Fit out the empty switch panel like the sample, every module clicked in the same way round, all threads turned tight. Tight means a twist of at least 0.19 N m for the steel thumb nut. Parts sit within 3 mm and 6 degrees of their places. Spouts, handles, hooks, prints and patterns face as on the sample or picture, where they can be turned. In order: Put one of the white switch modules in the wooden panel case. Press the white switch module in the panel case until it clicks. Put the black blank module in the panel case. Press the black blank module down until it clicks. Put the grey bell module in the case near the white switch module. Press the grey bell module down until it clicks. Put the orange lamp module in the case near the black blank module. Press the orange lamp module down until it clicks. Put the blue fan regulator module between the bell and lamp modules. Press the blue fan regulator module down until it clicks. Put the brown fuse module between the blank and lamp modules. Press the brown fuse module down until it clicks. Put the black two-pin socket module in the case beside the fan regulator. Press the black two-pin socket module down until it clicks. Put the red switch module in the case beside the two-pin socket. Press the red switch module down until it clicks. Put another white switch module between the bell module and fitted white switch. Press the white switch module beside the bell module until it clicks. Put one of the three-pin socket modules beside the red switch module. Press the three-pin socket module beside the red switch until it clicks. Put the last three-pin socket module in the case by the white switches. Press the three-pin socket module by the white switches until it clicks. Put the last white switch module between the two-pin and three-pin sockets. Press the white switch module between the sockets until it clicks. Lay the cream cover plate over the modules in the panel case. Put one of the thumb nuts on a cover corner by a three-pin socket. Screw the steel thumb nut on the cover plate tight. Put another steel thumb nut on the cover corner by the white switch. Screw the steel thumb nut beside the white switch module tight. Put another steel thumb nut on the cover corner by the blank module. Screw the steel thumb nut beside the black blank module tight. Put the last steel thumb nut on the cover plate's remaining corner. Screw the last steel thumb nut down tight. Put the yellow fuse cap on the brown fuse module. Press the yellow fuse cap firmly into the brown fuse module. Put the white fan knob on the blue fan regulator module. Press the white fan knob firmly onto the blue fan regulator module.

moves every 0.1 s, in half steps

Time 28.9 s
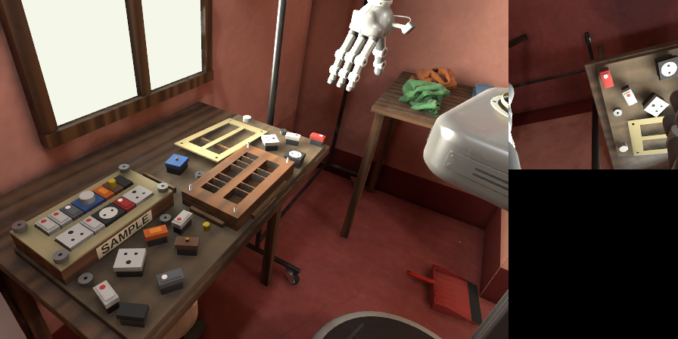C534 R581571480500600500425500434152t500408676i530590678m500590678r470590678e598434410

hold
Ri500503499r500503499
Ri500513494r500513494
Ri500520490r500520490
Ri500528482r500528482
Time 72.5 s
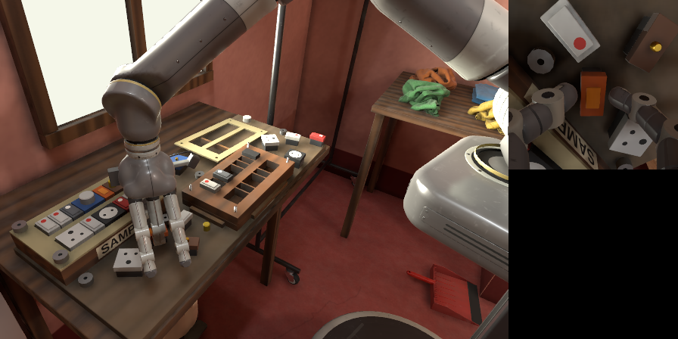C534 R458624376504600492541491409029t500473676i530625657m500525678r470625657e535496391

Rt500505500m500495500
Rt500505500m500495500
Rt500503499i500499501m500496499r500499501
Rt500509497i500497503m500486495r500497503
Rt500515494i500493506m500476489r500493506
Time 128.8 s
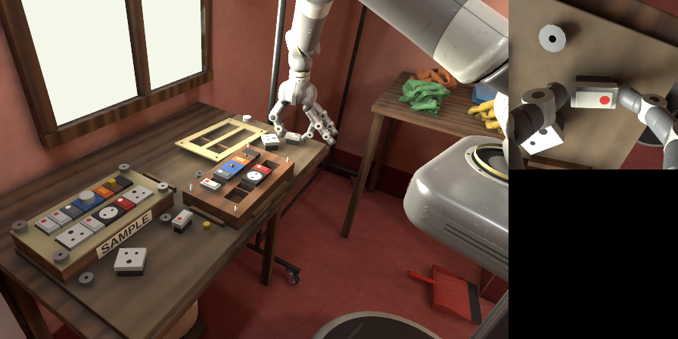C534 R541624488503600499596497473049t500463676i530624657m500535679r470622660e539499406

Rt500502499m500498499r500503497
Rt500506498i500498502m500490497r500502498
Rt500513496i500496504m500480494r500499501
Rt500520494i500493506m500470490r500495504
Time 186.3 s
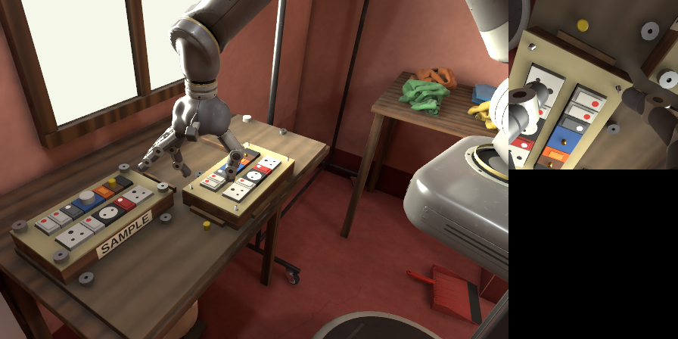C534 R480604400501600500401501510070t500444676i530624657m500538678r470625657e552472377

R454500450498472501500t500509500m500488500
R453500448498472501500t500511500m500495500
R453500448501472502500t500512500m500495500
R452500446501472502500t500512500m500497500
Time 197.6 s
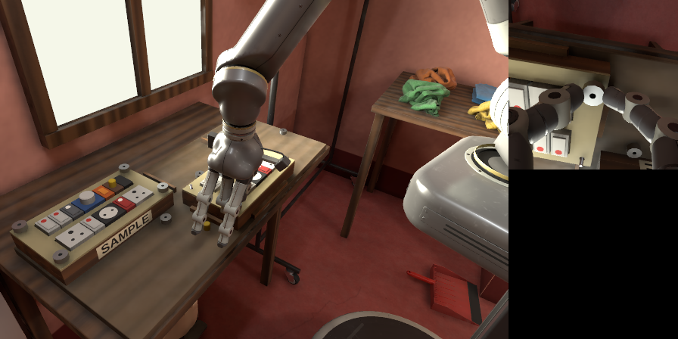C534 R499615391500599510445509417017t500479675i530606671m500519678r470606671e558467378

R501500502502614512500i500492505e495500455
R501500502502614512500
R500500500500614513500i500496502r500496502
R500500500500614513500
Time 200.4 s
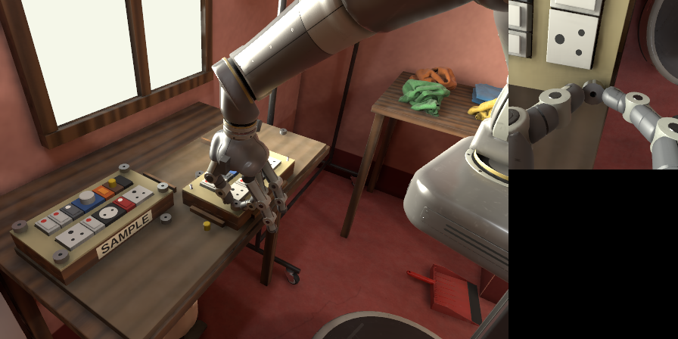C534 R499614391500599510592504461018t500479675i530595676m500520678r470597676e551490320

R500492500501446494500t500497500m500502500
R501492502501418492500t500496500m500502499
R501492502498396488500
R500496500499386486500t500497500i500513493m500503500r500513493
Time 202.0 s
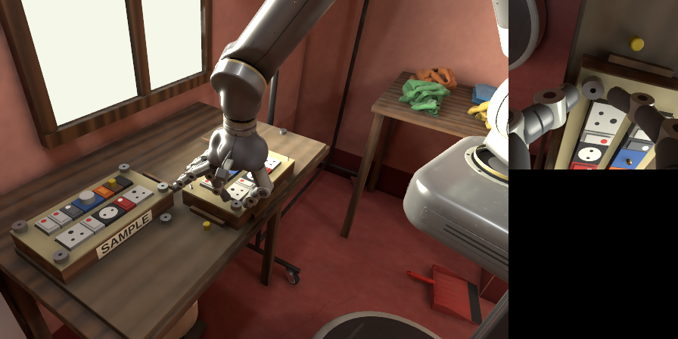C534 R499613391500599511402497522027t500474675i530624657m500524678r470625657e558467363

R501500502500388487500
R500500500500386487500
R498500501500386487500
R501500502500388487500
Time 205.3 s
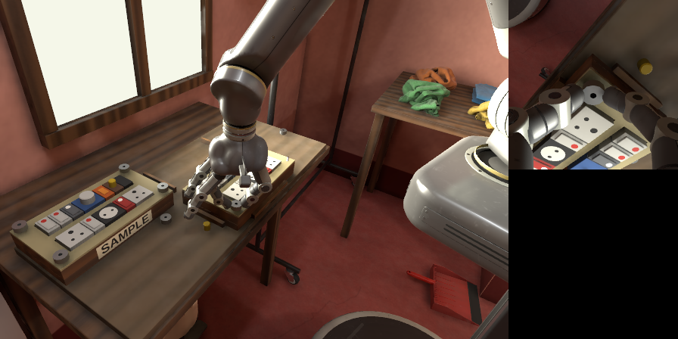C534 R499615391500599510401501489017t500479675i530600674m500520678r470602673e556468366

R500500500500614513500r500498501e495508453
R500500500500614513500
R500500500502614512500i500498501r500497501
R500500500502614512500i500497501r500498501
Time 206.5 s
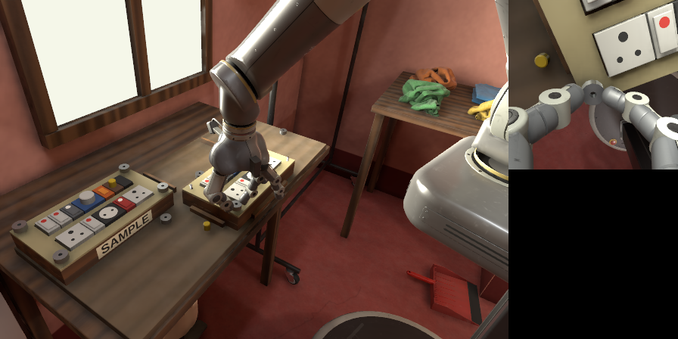C534 R499615391500599510588495547017t500479675i530595676m500519678r470595677e552481332

R501502502500612513500
R500502500502610512500
R500502500502590509500
R500502500499564506500
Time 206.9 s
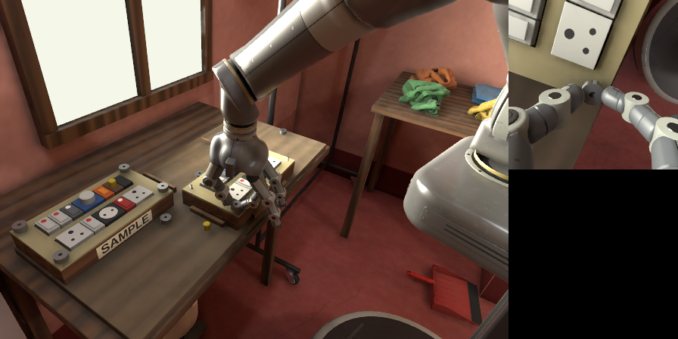C534 R499615391500599511597502476016t500479675i530595676m500519678r470595677e551490321

R498502501500534503500
hold
hold
R500502500500494500500t500505498m500489496
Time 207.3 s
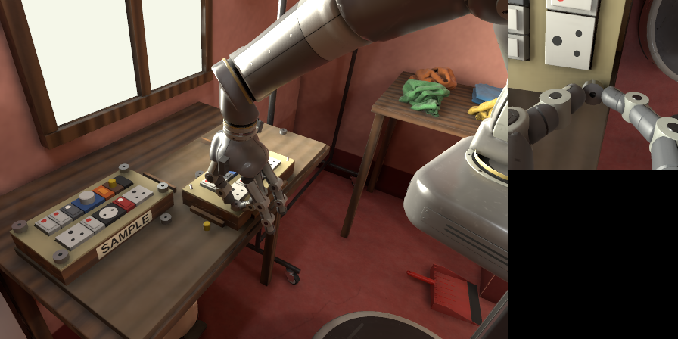C534 R499615391500599511589505455016t500480675i530595676m500519678r470595677e550492319

R500500500499488498500t500502500m500496499
R500496500499468496500t500499500m500501500
R500492500501446494500t500497500m500502500
R501490502501418492500t500496500m500503500
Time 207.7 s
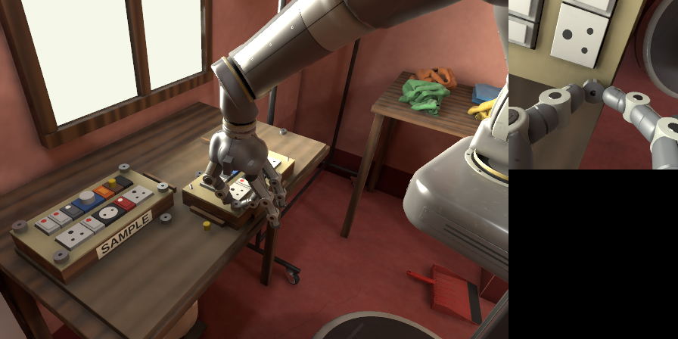C534 R499614391500599511597502477018t500479675i530595676m500520678r470595677e551488322

R501492502498396488500t500497500m500503500
R500494500498388488500t500497501i500514493m500504500r500513493
R500498500500386487500i500517491r500520488
R502498499500386487500t500498501i500517490r500522486
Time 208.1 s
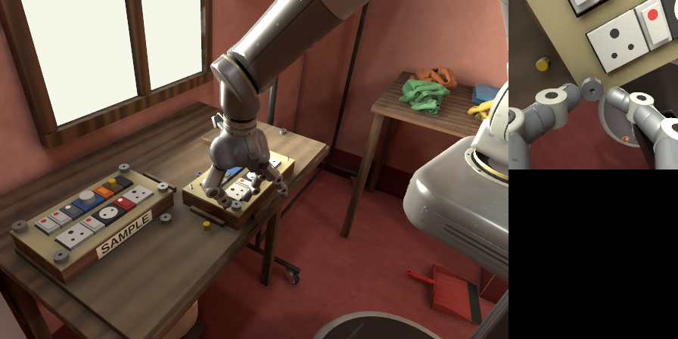C534 R499613391500599511582494556025t500476675i530605671m500524678r470605672e553478334

R500498500498386488500t500498501i500516489r500516489
R501500502498386488500t500498500i500514490r500512491
R501500502500386487500i500511492
R500500500500388487500t500499500r500504496e507482543
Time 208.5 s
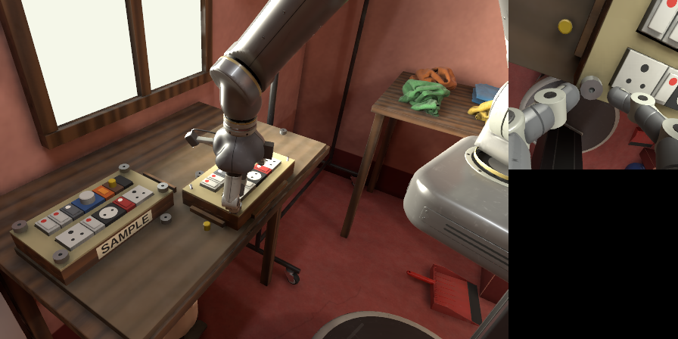C534 R499613391500599511519490598027t500474676i530621660m500524678r470622660e555472347

R500500500498388488500i500502498
R500500500498386488500r500501499
R501500502498386488500i500503498
R500498500500388487500
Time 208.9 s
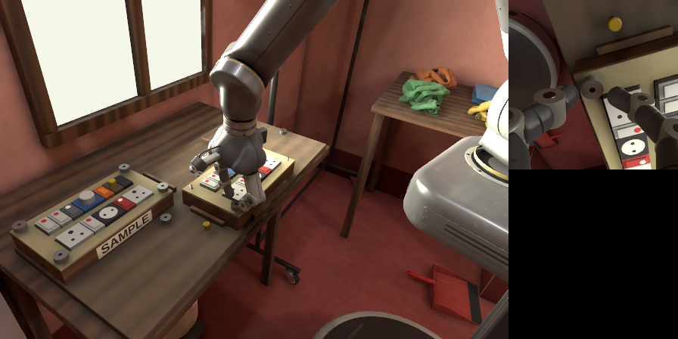C534 R499613391500599511436492577028t500473676i530622660m500524678r470624657e557468357

R500498500500388487500i500502498
R500500500498388488500i500501499
R501500502498388488500e503494536
R501500502500386487500
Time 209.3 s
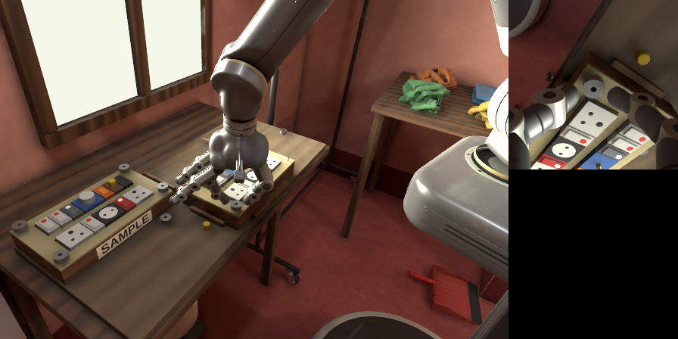C534 R499613391500599510400500501028t500473676i530625657m500524678r470625657e558466366

R500500497500386487500
R500500500498388488500
R500500503498388488500
R500502500500386487500
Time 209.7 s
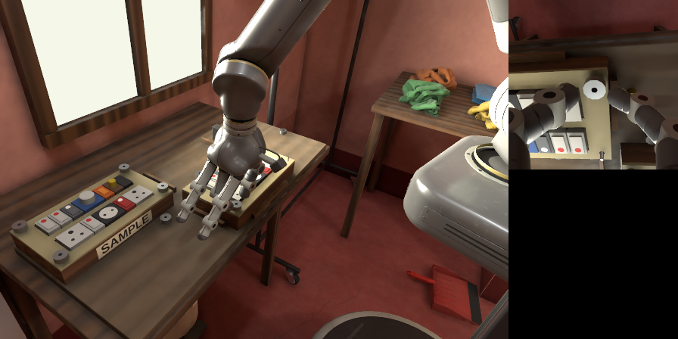C534 R499613391500599510445509417028t500473676i530625657m500524678r470624657e559466375

R500504500500386487500
R500506500500388487500
R501510502498392488500e498506530
R500510500498412491500e498506522
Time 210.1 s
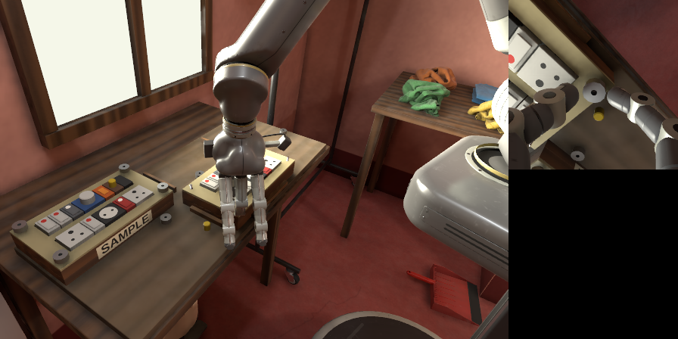C534 R499614391500599511528510404028t500473676i530625657m500524678r470624657e559467382

R500508500499436493500e499506518
R500504500500466497500e500504510
R500500500500490500500
hold
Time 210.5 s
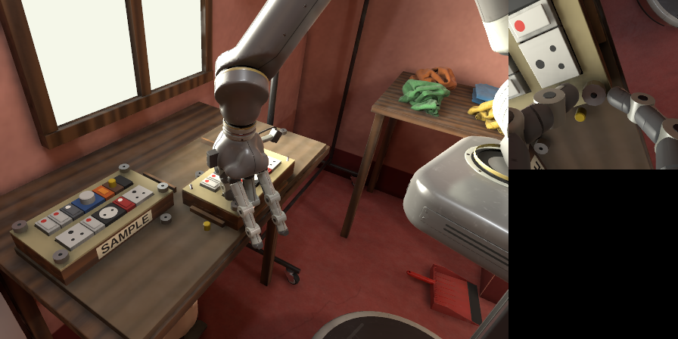C534 R499615391500599510556509417028t500473676i530625657m500524678r470624657e559468385

hold
R500500500500502500500t500504500m500496500
Rt500505500m500495500
R502500499500502500500m500495500
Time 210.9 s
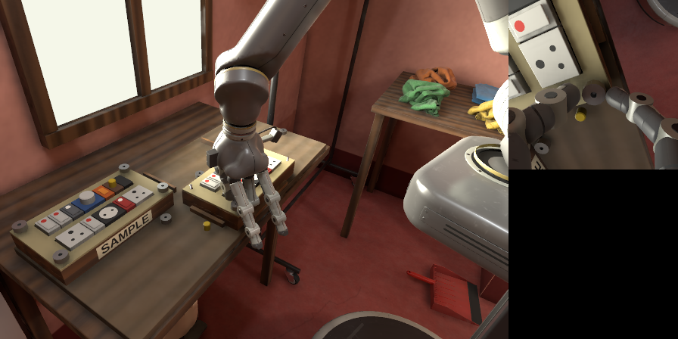C534 R499615391500599510555509417023t500476676i530625657m500522678r470624657e559468385

R500500500500504500500t500502500m500499500
R501500502t500502499i500499501m500495498r500499501
R501500502500506500500t500506498i500493506m500490496r500494505
R500500500500526503500t500508497m500485495r500493506
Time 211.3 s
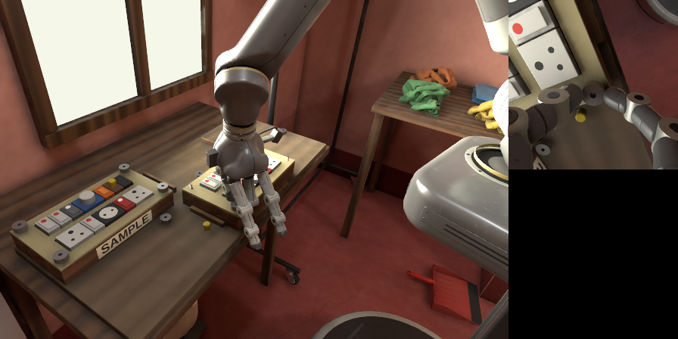C534 R499615391500599510552509415020t500478676i530623658m500520678r470623658e559468385

R500500500499550506500i500492506m500486495r500493506
R500500500502580509500t500508497i500492506m500486495r500492506
R500500500502604512500i500492506r500492506
R498500501500614513500i500492505r500492506
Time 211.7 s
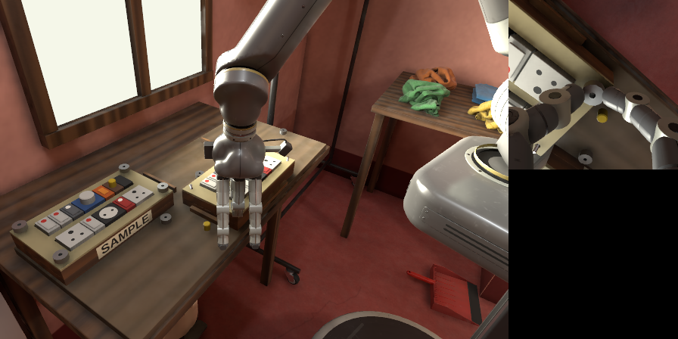C534 R499615391500599511497511401017t500479675i530613666m500519677r470614666e558467379

R500500503499614511500i500492505r500492505
R501500502499614511500i500492505r500492505
R501500502502614512500i500492505r500495503e493500457
R501500502502614512500i500492505r500494503
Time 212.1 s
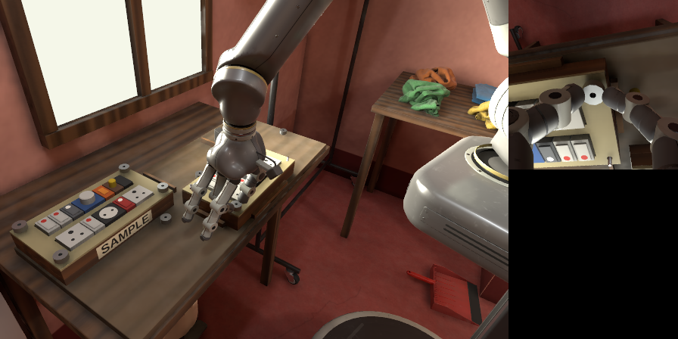C534 R499615391500599510421507439017t500479675i530604672m500519678r470605672e557467371

R501500502500614513500
R501500502500614513500
R501500502500614513500i500498501m500486495r500496502
R502500499502614512500i500499500r500496502e494510451
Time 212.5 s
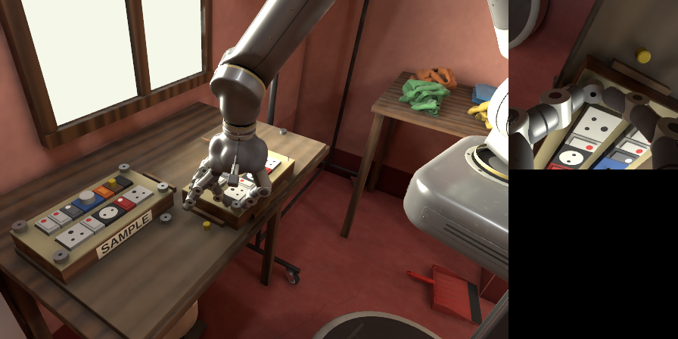C534 R499615391500599510403498522016t500479675i530599675m500519678r470600674e556468363

R502502499502614512500
R500502500500614513500t500503499m500493497r500498500
R500502500500612513500i500505497m500494498r500505497
R500502500500612513500i500508496r500509495e490518446
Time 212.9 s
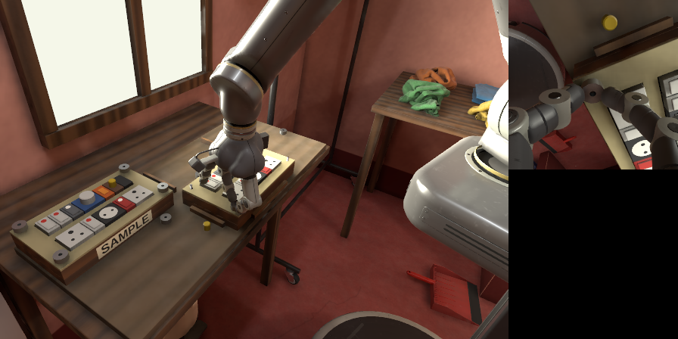C534 R499615391500599510455491589016t500479675i530598675m500518677r470597675e555471353

R500502500502614512500i500509495m500495499r500510495
R500502500502614512500i500507496r500508496
R500504500500614513500i500505497r500505497
R500504500500614513500r500503498
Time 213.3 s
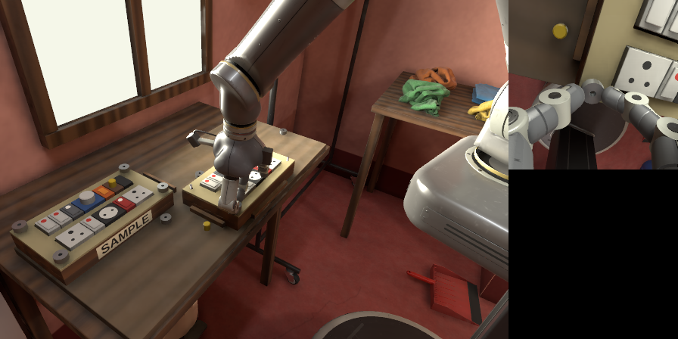C534 R499615391500599510540491591016t500479675i530608670m500518677r470608670e553475341

R500502500502614512500i500502498
R500504500502614512500
R500504500502612512500
R500504500499612511500
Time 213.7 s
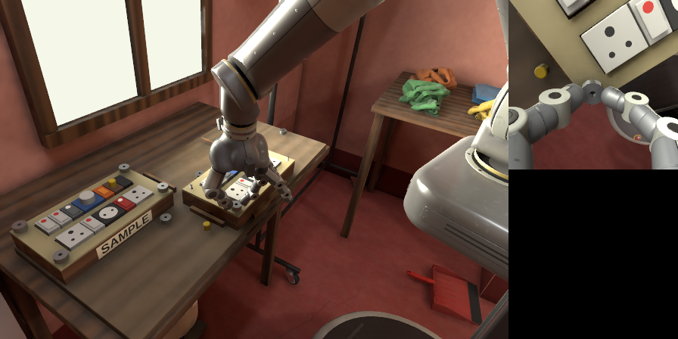C534 R499615391500599511593496537016t500479675i530609668m500518678r470609668e551483328

R500504500499610511500
R500504500500590510500i500501500r500501499
R500504500502564506500t500502500
R500504500500534503500m500494498
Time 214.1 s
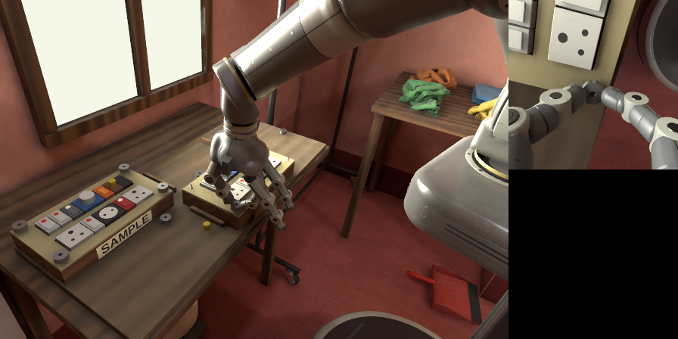C534 R499614391500599511591504460015t500481674i530611668m500518678r470610668e550492318

hold
hold
hold
R500504500502494499500t500501500m500497499
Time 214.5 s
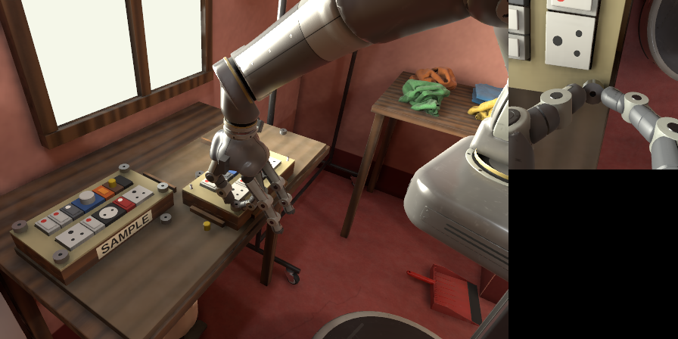C534 R499615391500599510589505455014t500481675i530610668m500518677r470610668e550493318

R500502500500488497500t500500499m500500501
R500498500499470496500t500498500m500502500
R500494500499446493500t500497500m500503500
R501492502500418490500t500495500m500504499
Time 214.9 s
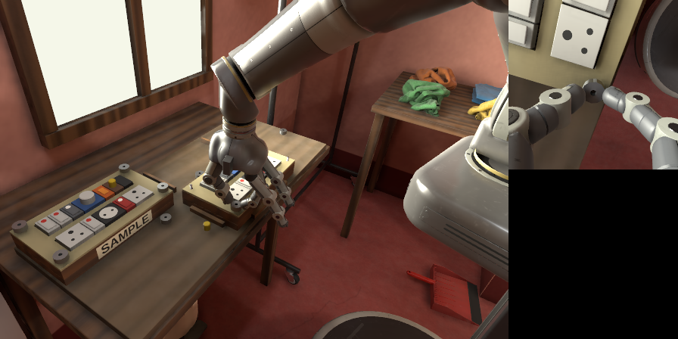C534 R499614391500599511596503470016t500480674i530610668m500520678r470610668e551489321

R501492502500396490500t500496501i500504497m500504500r500504497
R501496502498388488500t500496501i500509494r500509494
R503498500498386488500t500497501i500511492r500510493
R500498500498386488500i500509493r500509493e509466552
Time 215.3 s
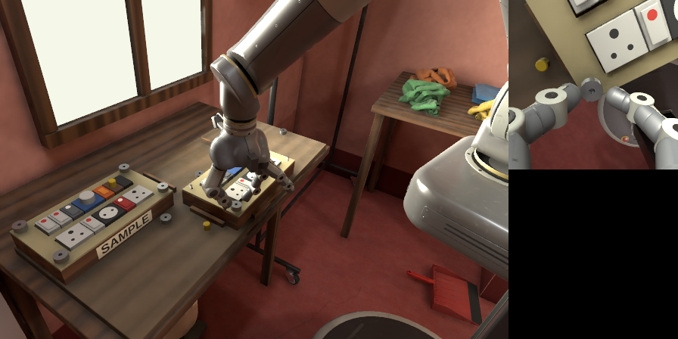C534 R499613391500599510582494556025t500475675i530619662m500523678r470618663e553479333

R500498500500386487500i500505495r500506495
R500500500500388487500i500504496m500501500
R500500500498388488500t500499500i500505496r500503498
R500500500498386488500i500503497
